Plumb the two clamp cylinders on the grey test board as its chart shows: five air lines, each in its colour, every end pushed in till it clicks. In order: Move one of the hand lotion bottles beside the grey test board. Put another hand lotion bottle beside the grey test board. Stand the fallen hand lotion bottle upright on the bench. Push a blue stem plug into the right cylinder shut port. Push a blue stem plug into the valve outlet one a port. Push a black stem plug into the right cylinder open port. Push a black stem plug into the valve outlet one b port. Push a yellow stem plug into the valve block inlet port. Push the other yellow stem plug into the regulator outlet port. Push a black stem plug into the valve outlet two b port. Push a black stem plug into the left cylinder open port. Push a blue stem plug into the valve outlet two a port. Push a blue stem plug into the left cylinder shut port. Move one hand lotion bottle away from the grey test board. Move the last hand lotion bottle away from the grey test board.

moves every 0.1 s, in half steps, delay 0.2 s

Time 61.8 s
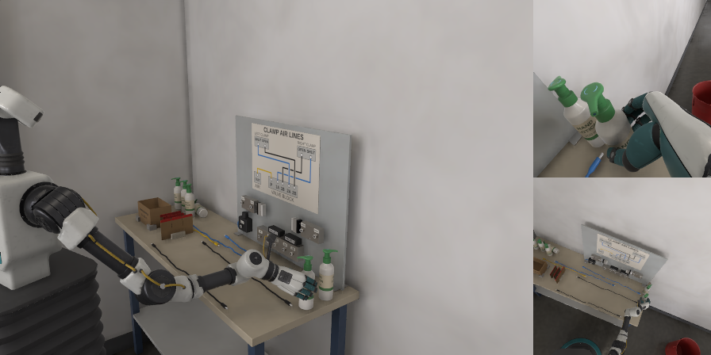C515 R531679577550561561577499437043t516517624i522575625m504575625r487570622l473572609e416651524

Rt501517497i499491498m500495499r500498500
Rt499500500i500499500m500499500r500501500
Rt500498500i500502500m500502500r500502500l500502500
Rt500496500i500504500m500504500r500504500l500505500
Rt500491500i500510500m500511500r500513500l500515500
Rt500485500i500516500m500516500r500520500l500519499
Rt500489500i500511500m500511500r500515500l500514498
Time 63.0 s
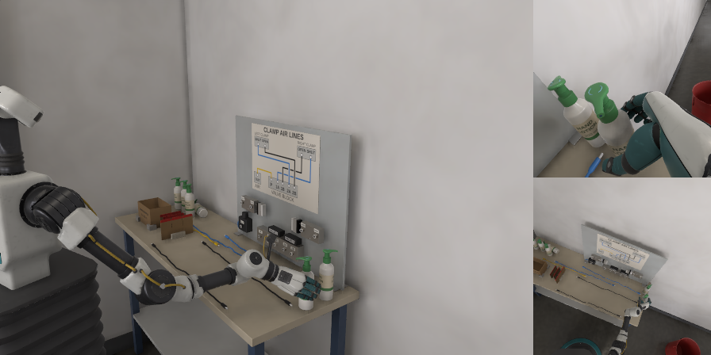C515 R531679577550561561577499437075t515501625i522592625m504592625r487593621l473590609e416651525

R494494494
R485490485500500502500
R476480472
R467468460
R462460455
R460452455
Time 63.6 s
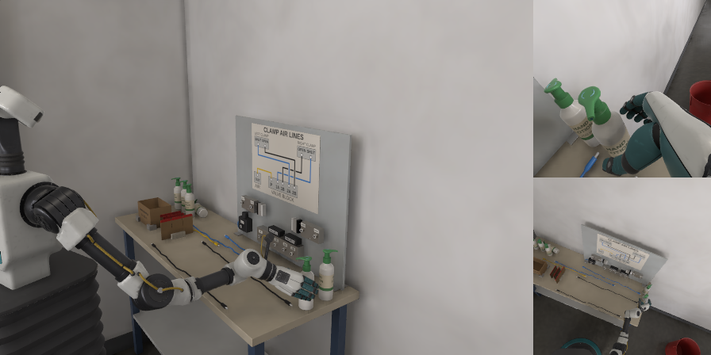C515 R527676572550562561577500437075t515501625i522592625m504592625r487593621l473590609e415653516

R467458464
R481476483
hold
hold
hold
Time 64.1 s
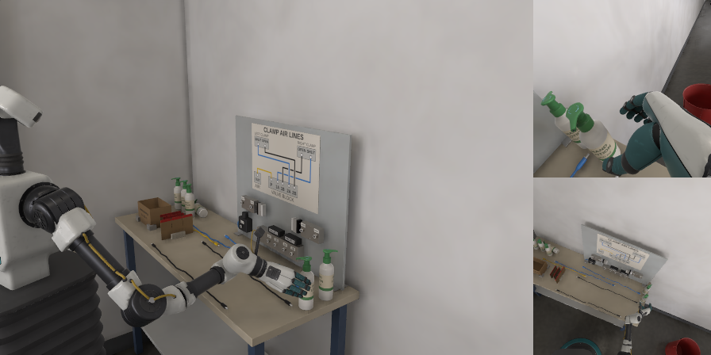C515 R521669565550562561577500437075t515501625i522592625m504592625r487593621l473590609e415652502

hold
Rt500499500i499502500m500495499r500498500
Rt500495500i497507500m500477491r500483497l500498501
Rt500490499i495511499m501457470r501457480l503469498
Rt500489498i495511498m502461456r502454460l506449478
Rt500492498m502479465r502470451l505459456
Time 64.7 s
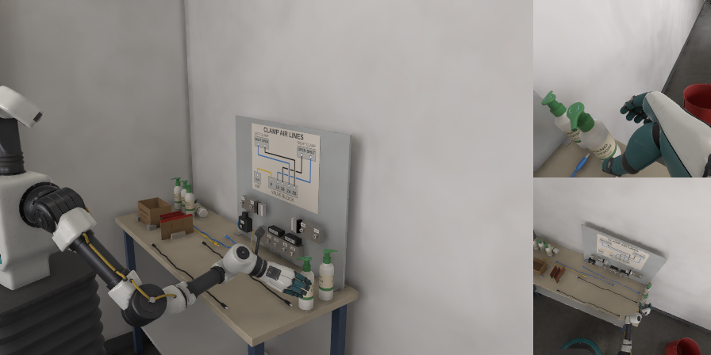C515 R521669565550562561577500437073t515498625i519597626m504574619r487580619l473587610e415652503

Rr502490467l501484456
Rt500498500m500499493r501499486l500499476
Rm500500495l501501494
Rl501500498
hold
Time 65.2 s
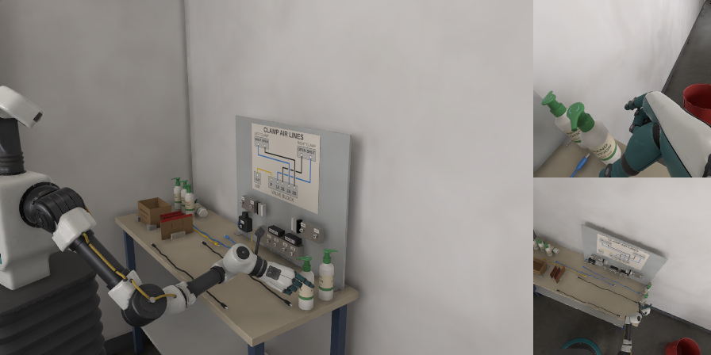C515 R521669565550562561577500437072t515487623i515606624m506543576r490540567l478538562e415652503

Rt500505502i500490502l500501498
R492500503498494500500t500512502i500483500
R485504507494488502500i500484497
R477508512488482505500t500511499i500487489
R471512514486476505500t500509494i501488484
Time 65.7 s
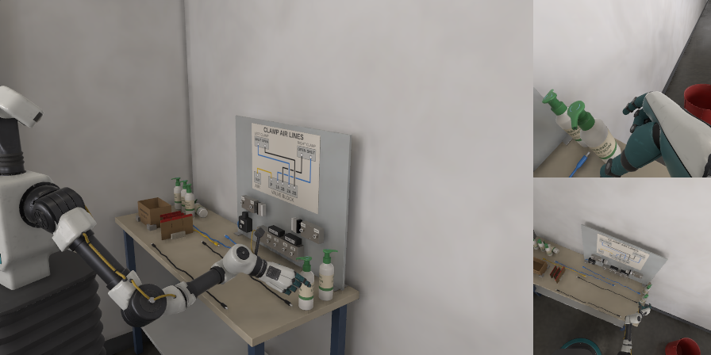C515 R520670566547563562580500440053t515498625i515589624m506543574r490540567l479539560e414652501

R467516517484472505500t500509489i501490487
R465518517484470505500t500511484i501491494
R465518517484468505500t501512487i501491499
R465520517484468505500t501512493i500495500
R467522517484468505500t501510498i500496500
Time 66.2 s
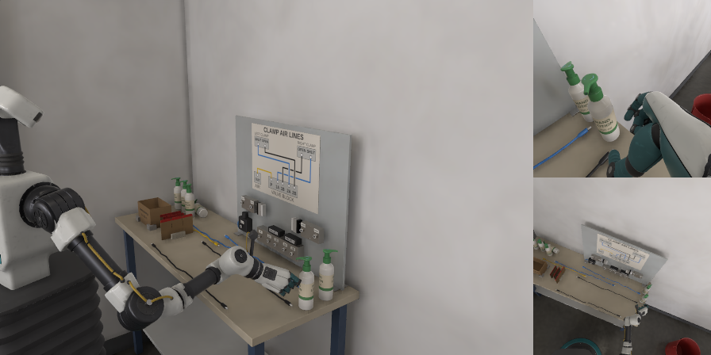C515 R512675570529573562592497460027t516516609i517571608m506543574r490540567l479539560e413652497

R469524516484468505500t500503499
R469522516482468505500i500498500
R467518517482468505500t500501500
R465512517482470505500t501503500
R465510515482470505500t500501499i500498499r500500499l500500499
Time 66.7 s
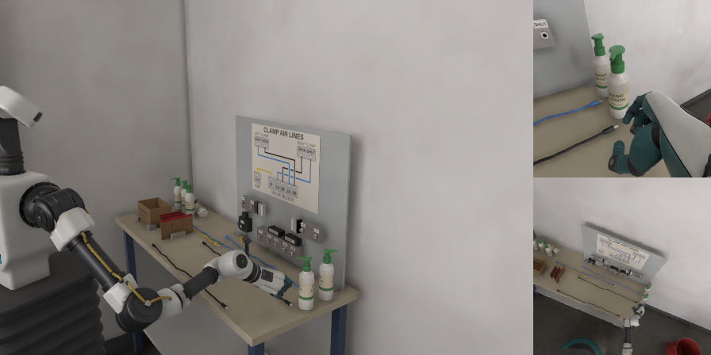C515 R503682574509583556599498488017t516523606i517567608m506543574r490540567l479539560e413651496

R469504514484474505500t500504498i501495498m500500498r500500497l500500498
R475500512488480503500t500502500i500501500m500500501r500500499l500499500
R485498507494488502500i500502501m500500501r500500501l500500501
hold
hold
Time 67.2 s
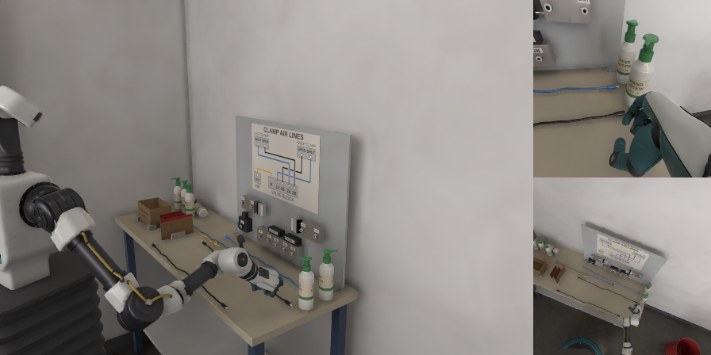C515 R496684576496589546600501507012t517527606i518566607m506543574r490540565l478539560e414651497

R498496500
hold
B503501504
B512503516
B523506531
B532509542
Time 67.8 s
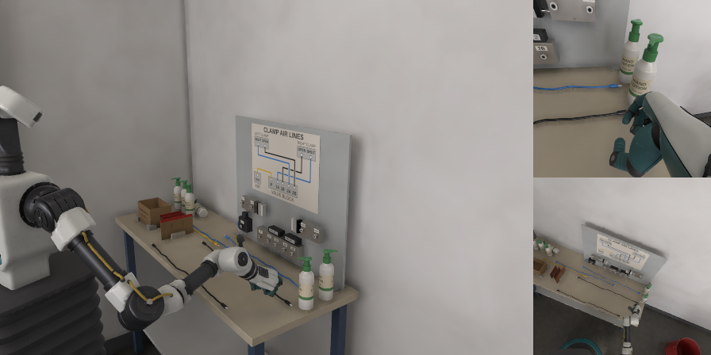C515 R495684580495588547600501510013t517527606i518567608m506543574r490540566l478539560e415651500

B536510547
B534510544
B525507533
B512503517
hold
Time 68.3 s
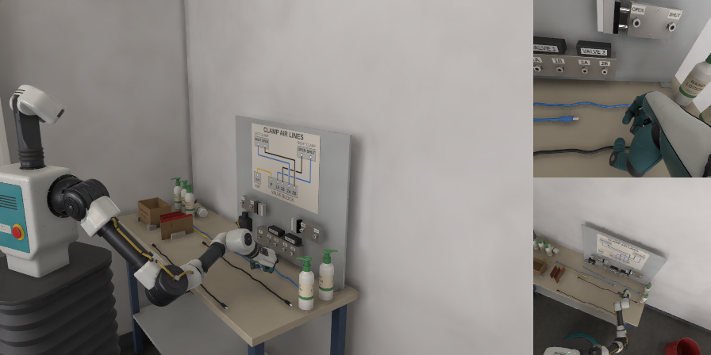C515 R493685624488589544597502524013t517527606i518567608m506543574r490540566l478539560e425651530

hold
hold
hold
hold
hold
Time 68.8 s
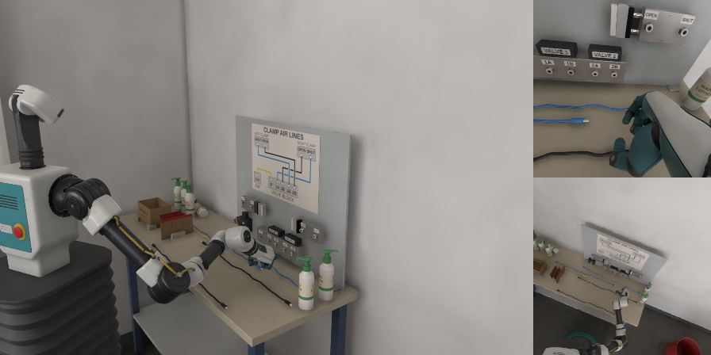C515 R492684624487588545597501525013t517527606i518567608m506543574r490540566l478539560e425651532

hold
hold
R491498519502492500500
R485502543504484500500
R485508563506476500500
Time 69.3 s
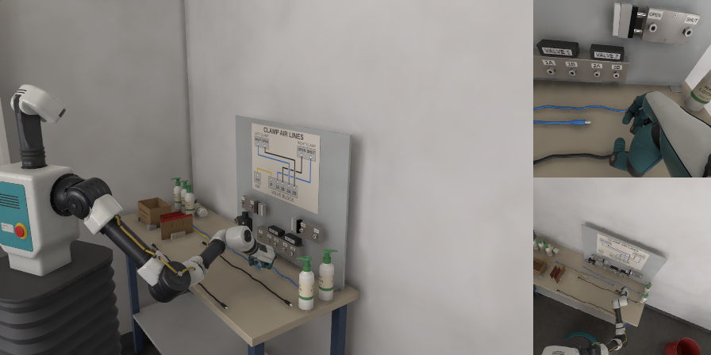C515 R492684626487588545596501527013t517527606i518567608m506543574r490540566l478539560e425651533

R487512567508472499500
R495508565508468501500
R502502556506468504500
R503506544506472504500
R500518530506478502500
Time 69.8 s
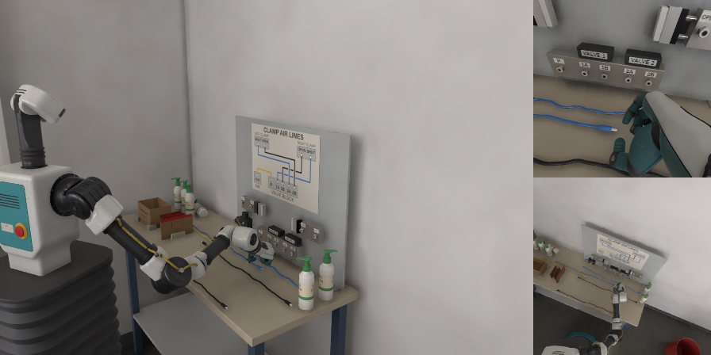C515 R490687642474585545587500550013t517527606i518567608m506543574r490540566l478539560e424652549

R497528516504488502500
R496528506
R496516500
R498504498500500498500
hold
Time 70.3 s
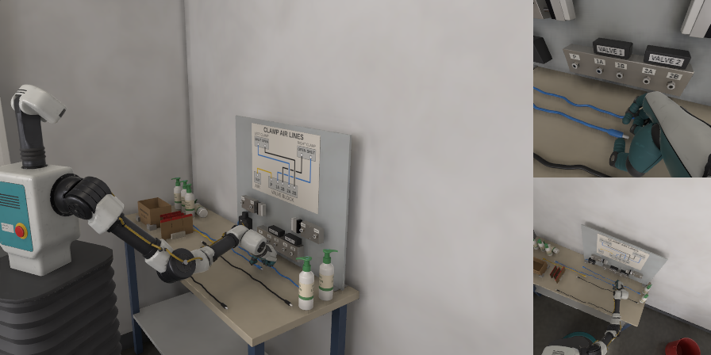C515 R490693646468584545581500558013t517527606i518567608m506543574r490540566l478539560e425650556

hold
hold
R497512510t500502499i500498499l501500499
R498528520t501506498i501494497m500500498r500500498l501500498
R496536524500498500500t500502499i500498499m500501500r500500499l500500499
R497534518t501506498i501495498m500500498r500500498l500500498
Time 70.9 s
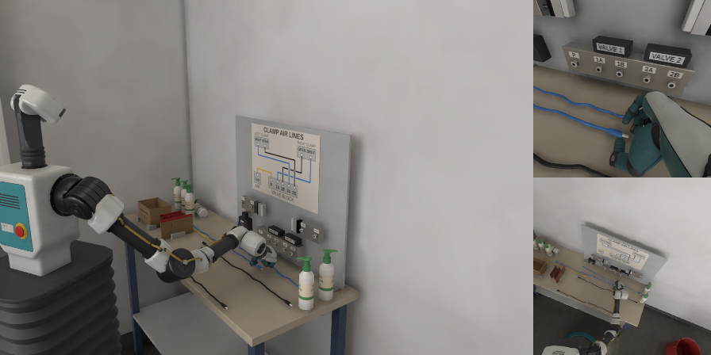C515 R490696647468584544581500558011t517528606i518566607m506543574r490540566l479539560e424650559

R497528510t500499501i500499501m500500501r500500501l500500501
R498516502t501504499i501495499m500500498r500501499l500500499
R496506498t500497502i499503502m500500502r500500502l500500501
Rl500500501
Rm500500503l500500502
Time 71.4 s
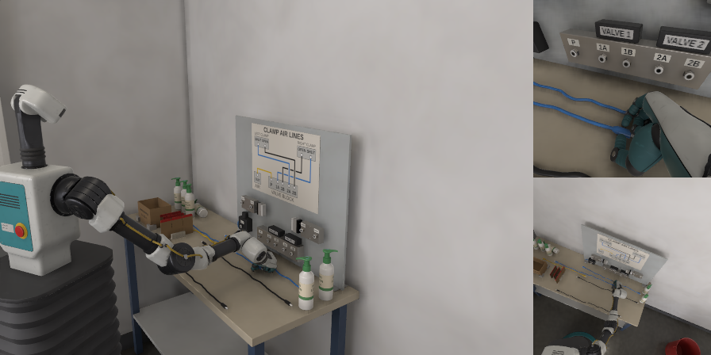C515 R490702651468584544581499559004t518533605i519560606m506543572r490540564l479539558e423649565

Rt499503501i500496501
Rm500500501
R496506498i500495500
R496506498498500502500t500503500i501495500
Rt499503500i500495500
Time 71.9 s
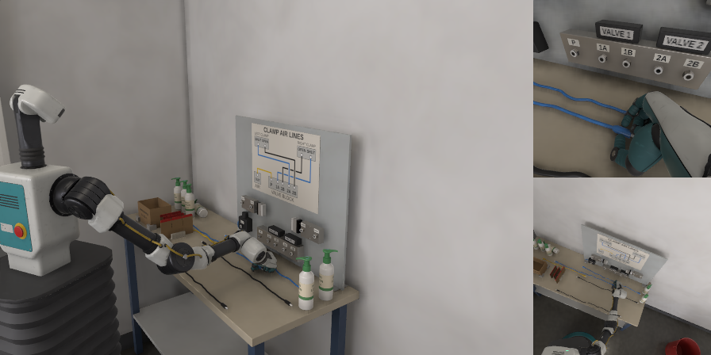C515 R490702651469584544581499559004t518533606i518560608m506543574r490540566l478539560e423649565

Rt499499500i500499500
Rt500504497i501496497m500500498r500501498l501500498
Rt500509495i502491495m500500497r500500497
Rt500512493i502489493m500500497r500500497l501500497
Rt501511494i502490494m500500497r500500497
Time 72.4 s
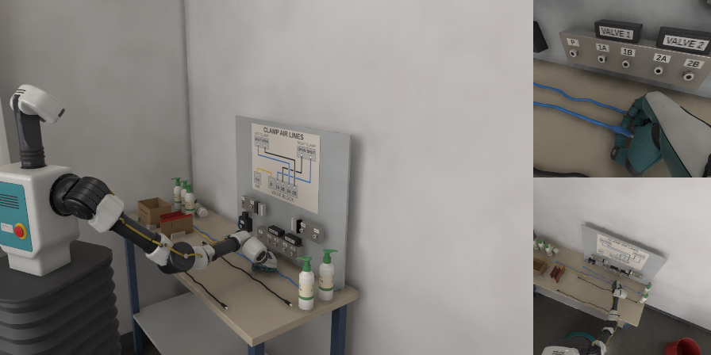C515 R490702651469584544581499559001t518534606i519557607m506543573r490540565l479539559e423648566

R492504497t501512494i502489494m500500497r500500497l500500497
R493494492500502502500m500500497r500500497
R497484486500504502500i502488494m500500497r500500497l500500498
R510474471500510502500m500500497r500500497l500501498
R521470456500514502500t501508497i501492496m500500497l500501498
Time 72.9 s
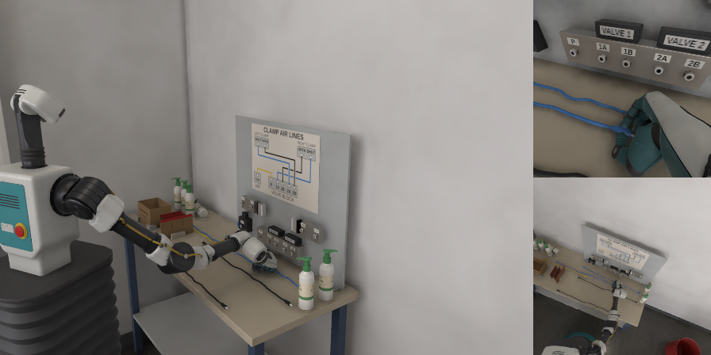C515 R490702650469584544581500559000t518535605i519557607m507543568r490540561l479539555e423649564

R533474437500520500500t501505498i499495497m500500497r500501497l500501498
R538482425502524500500l500501498
R542488418502528500500m500501498l500501498
R544494416500528500500r499501499
R544500420500528500500
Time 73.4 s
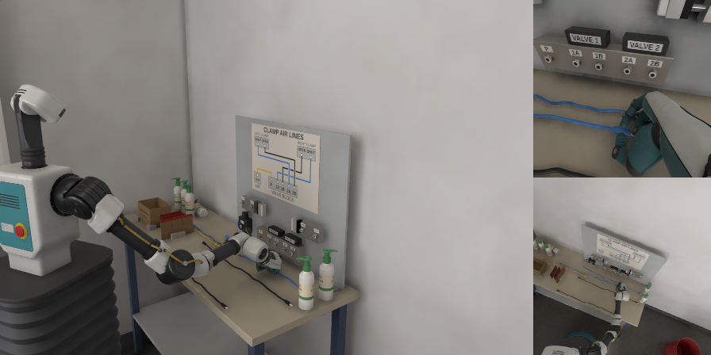C515 R498697637476584549589500545000t518535606i519557608m507543564r490541557l478541552e426651548

R542506422500526500500
R533514435500522500500m500501500r500502499
R524518450500516500500
R514520471500510500500
R505518486500506500500t501504498i500496498
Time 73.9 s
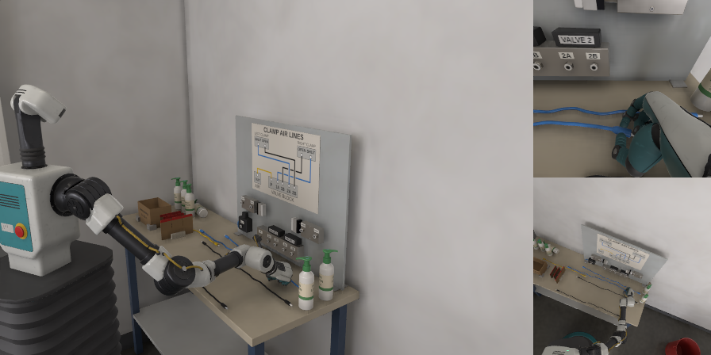C515 R509700618486584553597500524001t518535606i519557608m507545563r490543556l478542551e428649537

R500510496t500501499i500499499
Rt500499500i500501500r500499500
Rt500497501i500503500
Rt500495501i500505500
Rt499491501i499510500m500499505r500500503l500499504
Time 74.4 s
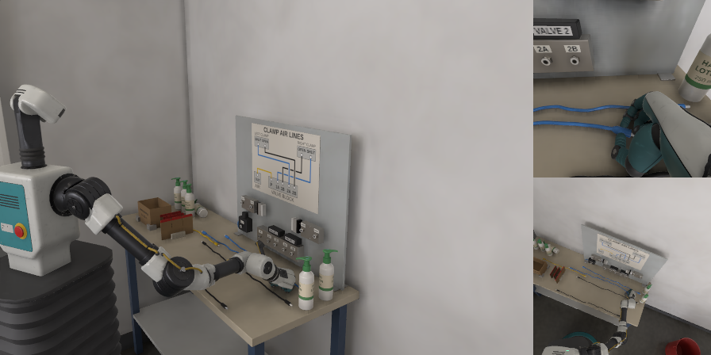C515 R511702615489584554598500521003t518534606i519558607m507545563r490543556l478542551e427649537

Rt498489502i498511500m500498507r500499505l500499503
Rt498491502i498509501m500498508r500498509l501498506
Rt498494501i498505501m500500506r500499508l500499504
R494504500t498500500i499499500m500500504l501499505
Rt500507498i501492498m500501500r500500499l501500501
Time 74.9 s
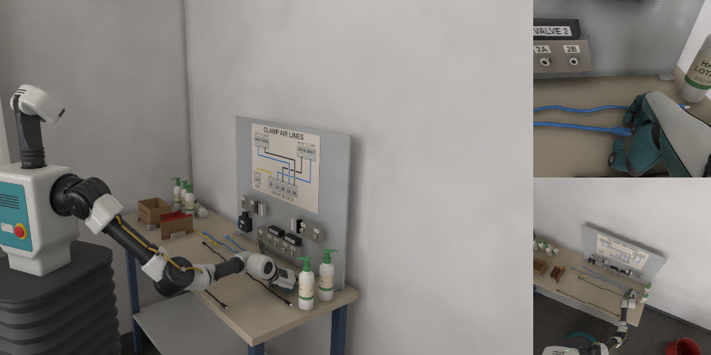C515 R511702615489584553598500521017t518524606i517570607m507543571r490540563l478539556e427649537

Rt500513496i502488496m500500497r500500497l501501498
Rt501513495i502488495l501500497
Rt500496502i499504503m500500502r500500502l500500502
Ri498508504m500500502l500500502
Rt499492503m500500502r500500503l500500503
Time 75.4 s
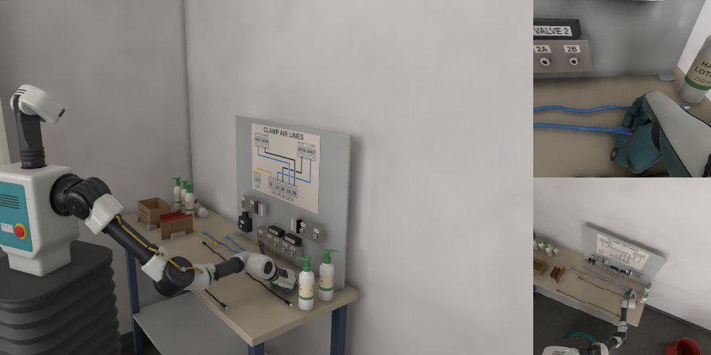C515 R511702615489584553598500521002t518534603i519560604m507543570r490540564l479540556e427649537

Rt499497501m499500503l500500503
Rl500499502
Rm500500503
Ri500502501
Rt499498501m500501502
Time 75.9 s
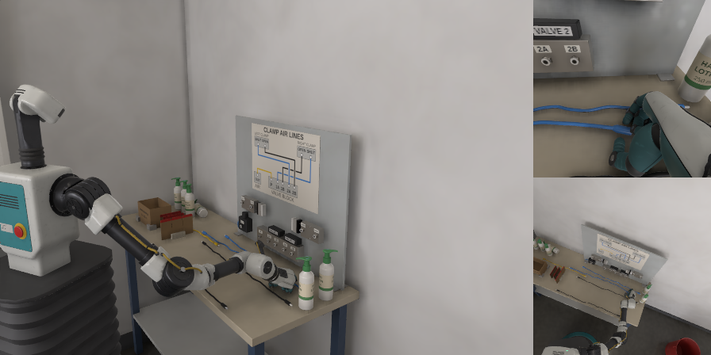C515 R511702615489584553598500521013t518527606i517567608m506543574r490540567l479539561e427649537

hold
hold
Rl500500499
Rr500500499
hold
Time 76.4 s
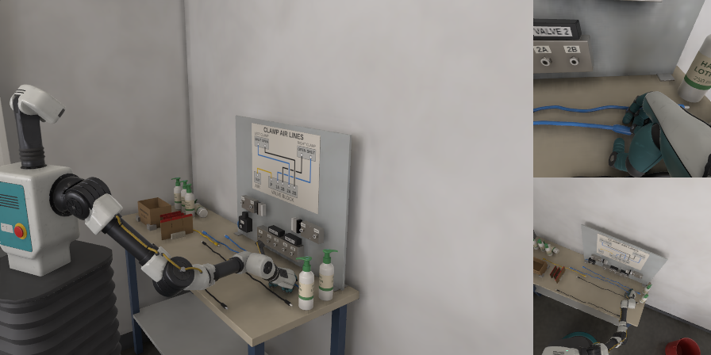C515 R511702615489584553598500521014t518527606i518568608m506544575r490540567l479539561e427649537

Rt499499500i499500500
hold
hold
hold
hold
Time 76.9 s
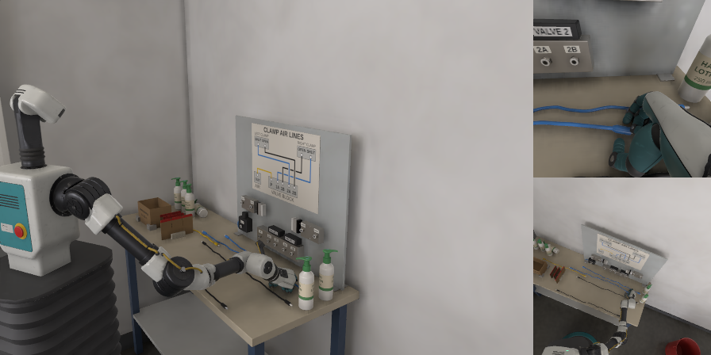C515 R511702615489584553598500521014t517526606i517567608m506544575r490540566l479539560e427649537

R487486509r500501500
R477468520498498500500m500499500
R461452539498494498500t500501500
R446448550496490496500i500499500m500500499
R429450562494490494500r500499500
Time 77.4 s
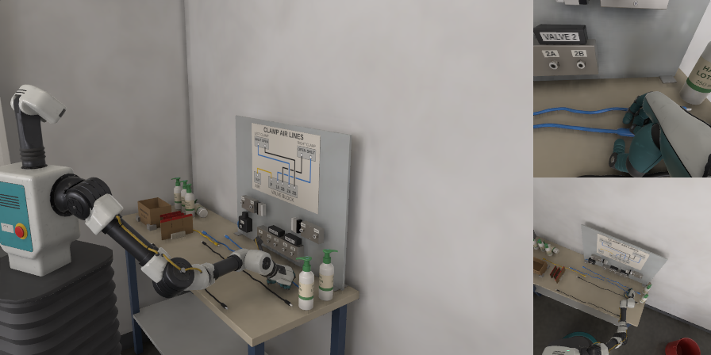C515 R508697619488584552598500522014t517526606i517568608m506543575r490541566l479539560e427650536

R421452566493490492500
R417452567493492490500
R417448565495494488500
R418444561497494488500
R420440558499494488500
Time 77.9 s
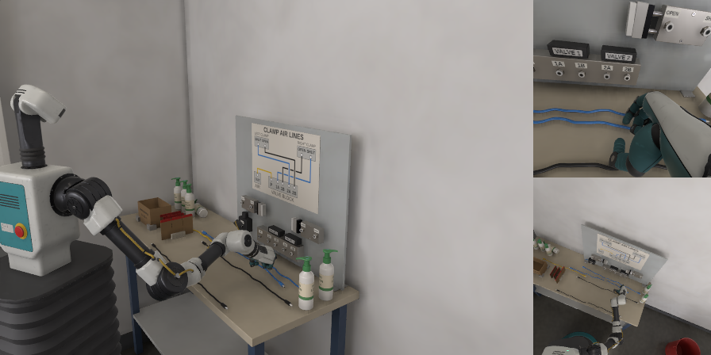C515 R489686635491588547595494529013t517527606i517567608m506543574r490540566l478539560e419657542

R422438556499492486500
R420438558501490486500
R422440560501488486500
R423444562503484488500
R423444562505482490500
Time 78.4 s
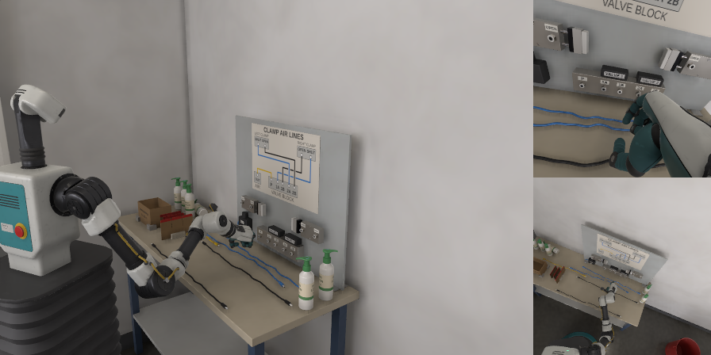C515 R469671650498589546592483536013t517527606i517567608m506543574r490540566l478539560e406663556

R421444562510482493500
R424446558514484497500
R426446554516484501500
R435452545516484503500
R450460534514488503500
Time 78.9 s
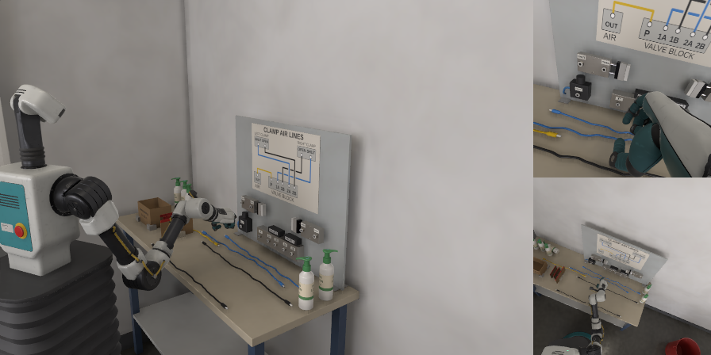C515 R450658665496585553585475547013t517527606i517567608m506543574r490540566l478539560e392664571

R471478518510494501500
hold
R496496498
R498496498
hold
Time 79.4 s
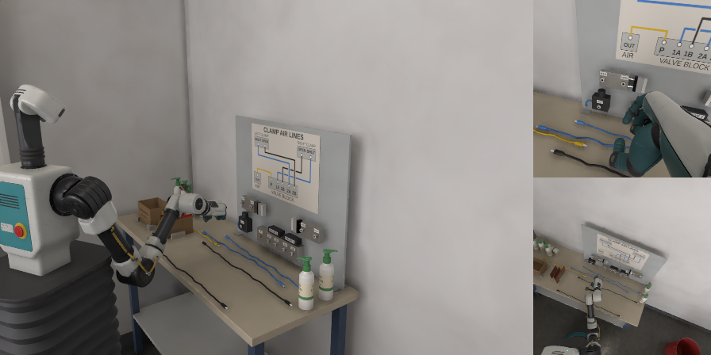C515 R444653670492580559582472550013t517527606i517567608m506543574r490540566l478539560e388664574

Rt500499501i500501502m500500501
Rt501494509i499509511m500499510r500499505l501500501
Rt501482516i498522516m499512532r499501524l501498514
Rt500469515i502529513m498542546r497526549l499510538
Rt499473508i504524505m498555537r497557548l493542545
Rt498480500i502512500m499542516r499556527l492562526
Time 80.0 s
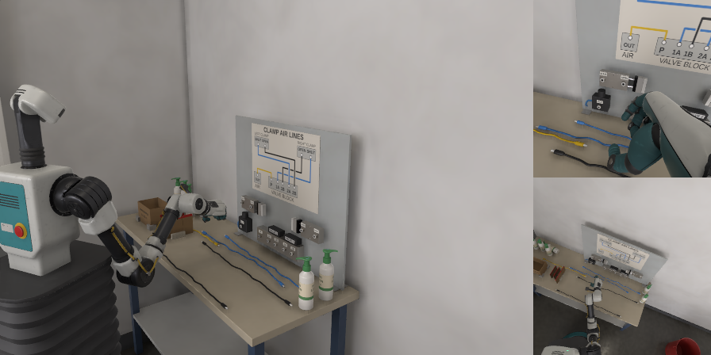C515 R444653670492580559582472550066t518502624i517596626m504569618r488552608l479541590e388664574

Rt498491498i503506498m500521501r500535505l495549504
Rm500512499r500515498l499526493
Rt499498500r500510499l500510496
Rr500507499
Rl500502499
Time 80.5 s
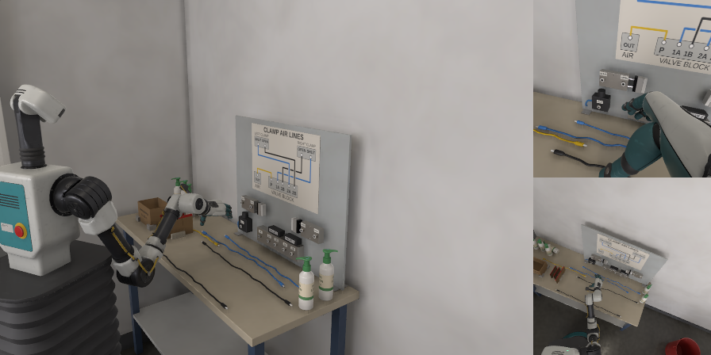C515 R444653670492580559582472550096t515488623i521601626m504605625r487603622l472603603e388664574

hold
hold
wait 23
B503503500
B507508499
B513515498
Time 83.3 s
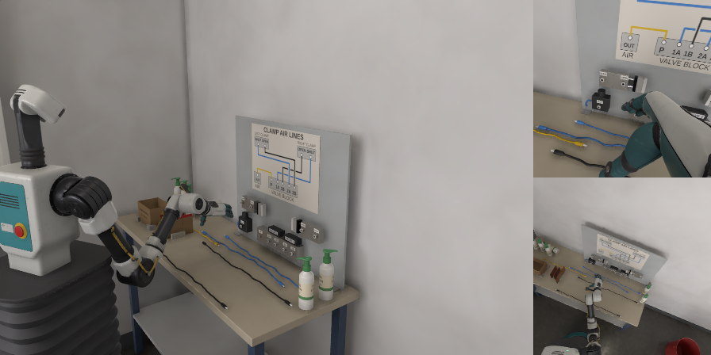C515 R444653670492580559582472550096t515488623i521601626m504606625r487607621l472605602e388664575

B519521498
B525527498
B530533497
B534538496
B538542495
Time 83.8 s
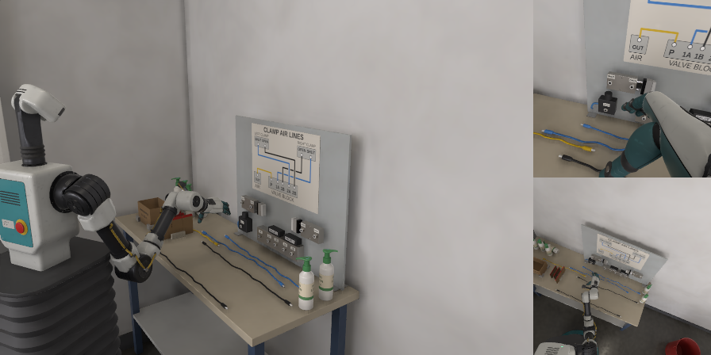C515 R439652682492580559583472549096t515488623i521601626m504606625r487607621l472605602e381664589

B541546495
B544549495
B546551495
B548553494
B550555494
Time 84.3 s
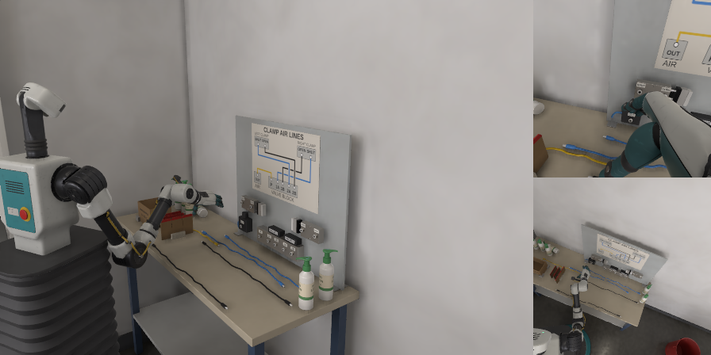C515 R428653709493580559583472547096t515488623i521601626m504606625r487607621l472605602e369664618

B549554494
B548553494
B547552494
B546551495
B543547495
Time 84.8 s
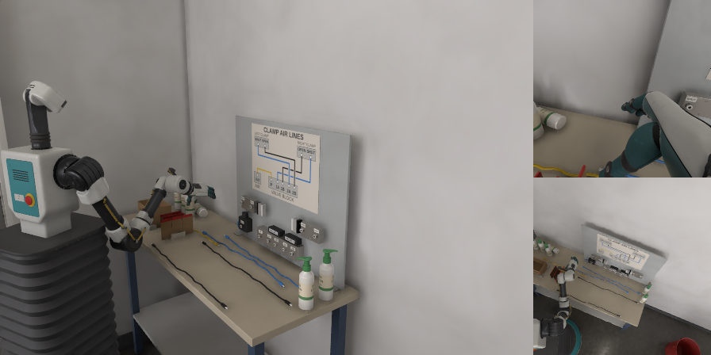C515 R416653742494580559585472546096t515488623i521601626m504606625r487607621l472605602e355664652

B539544495
B535539496
B531535497
B526529497
B520523497
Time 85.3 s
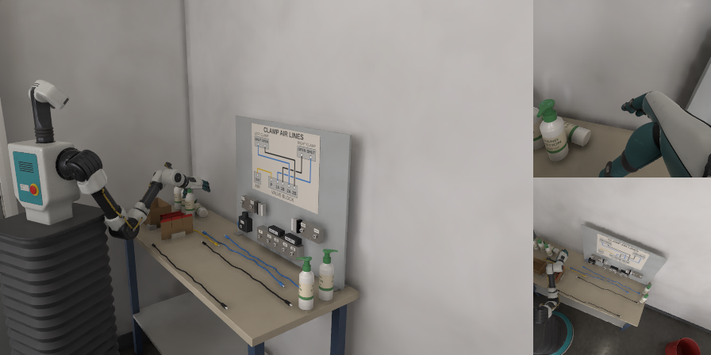C515 R407653769495580559585472544096t515488623i521601626m504606625r487607621l472605602e345664678

B515516498
B509510499
hold
hold
B500500500
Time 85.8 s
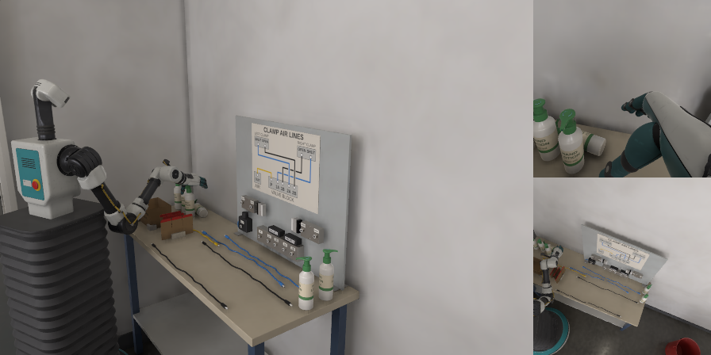C515 R403653780496581559586472544096t515488623i521601626m504606625r487607621l472605602e341664688

hold
hold
hold
hold
hold
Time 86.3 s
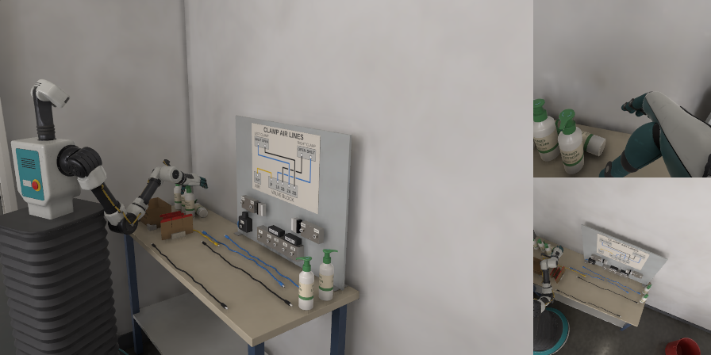C515 R404653780496580559586472544096t515488623i521601626m504606625r487607621l472605602e341664688

hold
hold
hold
hold
hold
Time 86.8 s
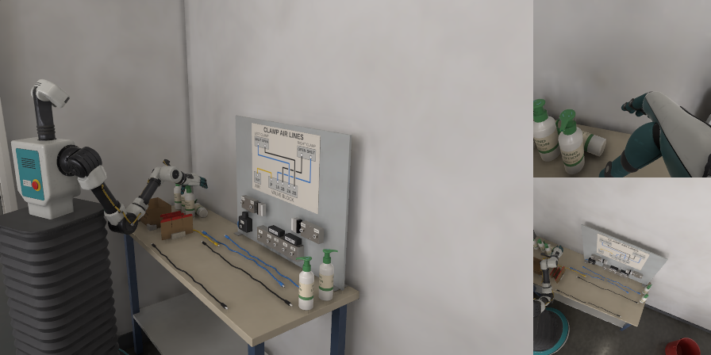C515 R404653780496580559586472544096t515488623i521601626m504606625r487607621l472605602e341664688

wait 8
R505514512498500504500t500512501i500496499m500492500r500492500l500495503
R512532527495498510500t500516501i500491499m500487500r500488500l501491505
R524550544487494515500t500514501i500489500m500487501r500488500l501491504
R530560556483494515500t500505500i500496500m500489500r500489500l501491504
R539570561479498512500t500504500i500495500m500495500r500495500l500494503
R541574561479504508500i500499500m500501500r500496500
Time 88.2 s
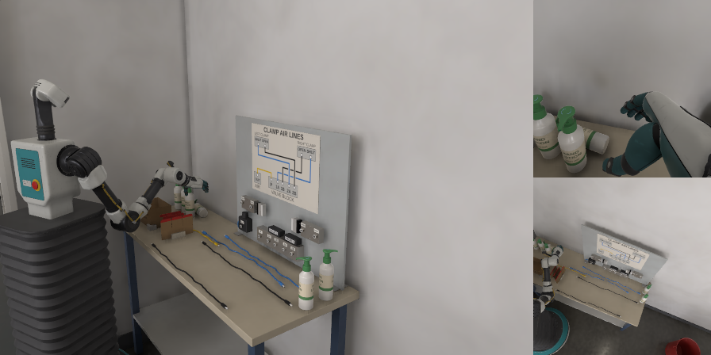C515 R407661786488583554586482547073t515503624i521591625m504592626r488594621l473595607e346660694

R526568554482508503500t500510500i500495500m500499500
R508562548488510501500t500501500i500499500m500499500
R493548535t500507500i500495500m500496500
R488532525t500496500i501500500m500499500
R489514513i500501500m500499500
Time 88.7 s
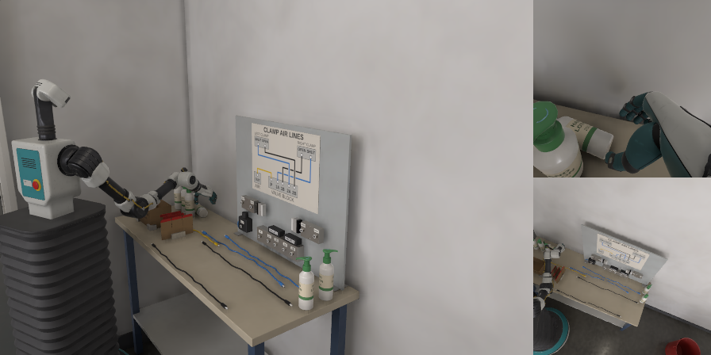C515 R414679799485589542589494545063t515510624i521587625m504589625r488588621l472590609e349650706

hold
R496498498
hold
hold
R498500500506500504500
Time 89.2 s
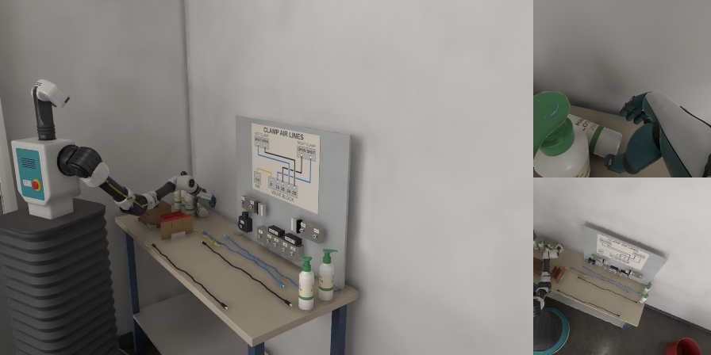C515 R413682802486590542589493545066t515507624i521587625m504587625r488588621l472590609e348650707

R500506498513500507500
R500518498519500511500
R498526502521498512500
R491538511515498509500
R487540517
